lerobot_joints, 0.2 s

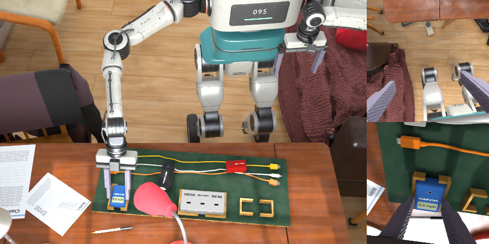R joints 80 61 -93 62 84 -48 -165, 634 -537 795, 49 -8 -87, 17 99 0, 53. L joints 105 38 -78 128 -67 99 -87, 300 120 986, 0 0 -100, 0 -100 0, 128. Torso joints 295. Base. Camera 1251 -366 2113, -56 5 -83, 9 100 0
{"right_j1.pos": 79.7, "right_j2.pos": 60.7, "right_j3.pos": -93.3, "right_j4.pos": 61.9, "right_j5.pos": 84.0, "right_j6.pos": -48.0, "right_j7.pos": -165.4, "right_grip.pos": 41, "left_j1.pos": 105.0, "left_j2.pos": 37.8, "left_j3.pos": -77.9, "left_j4.pos": 127.7, "left_j5.pos": -67.3, "left_j6.pos": 99.1, "left_j7.pos": -87.0, "left_grip.pos": 100, "t1.pos": 294.8, "forward.pos": 0.0, "left.pos": 0.0, "turn_left.pos": 0.0}

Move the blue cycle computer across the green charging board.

{"right_j1.pos": 79.3, "right_j2.pos": 60.5, "right_j3.pos": -93.2, "right_j4.pos": 61.5, "right_j5.pos": 84.1, "right_j6.pos": -47.6, "right_j7.pos": -165.7, "right_grip.pos": 33, "left_j1.pos": 105.0, "left_j2.pos": 37.7, "left_j3.pos": -77.9, "left_j4.pos": 127.6, "left_j5.pos": -67.3, "left_j6.pos": 99.1, "left_j7.pos": -87.0, "left_grip.pos": 100, "t1.pos": 294.8, "forward.pos": 0.2, "left.pos": -0.1, "turn_left.pos": 0.0}
